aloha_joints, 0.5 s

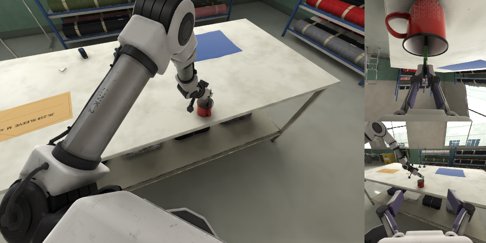R joints 161 74 105 24 -52 63, 514 -365 337, 41 91 -7, 91 -41 2, 96. L joints 122 -8 100 -24 30 18, 704 144 123, 71 -24 -66, 31 95 -1, 9. Torso joints 718. Camera 122 28 671, 54 25 -81, 41 -91 0
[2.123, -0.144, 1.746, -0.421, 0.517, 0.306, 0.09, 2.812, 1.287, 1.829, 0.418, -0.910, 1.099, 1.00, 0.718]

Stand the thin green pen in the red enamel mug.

[2.112, -0.149, 1.732, -0.417, 0.512, 0.307, 0.35, 2.814, 1.289, 1.830, 0.414, -0.909, 1.102, 1.00, 0.718]
